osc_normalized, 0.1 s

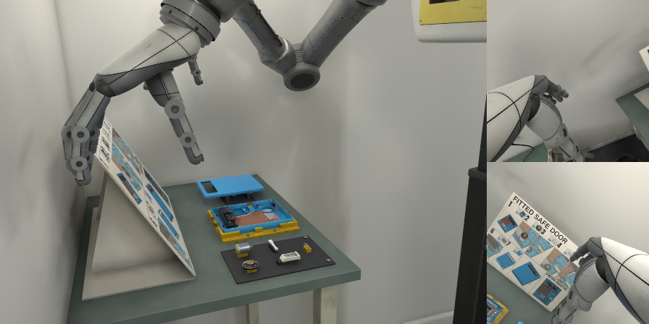R 510 -443 318, 0 0 -100, 100 0 0, 73, tips 9 -10 133, 17 112 134, 7 47 81, -10 44 72. L 673 47 283, 0 0 -100, -100 0 0, 104, tips 9 10 133, 25 -112 135, 6 -113 135, -11 -113 131. Base. Camera 740 512 410, -36 -89 -29, -92 39 -4

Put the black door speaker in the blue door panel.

[0.004, -0.001, -0.002, 0.000, 0.000, 0.000, -0.42, 0.000, 0.000, 0.000, 0.000, 0.000, 0.000, 0.000, 0.000, 0.000, 0.000, 0.000, 0.000, 0.004, -0.001, -0.002, 0.000, 0.000, 0.000, -1.00, 0.000, 0.000, 0.000, 0.000, 0.000, 0.000, 0.000, 0.000, 0.000, 0.000, 0.000, 0.000, -0.065, 0.044, 0.000]
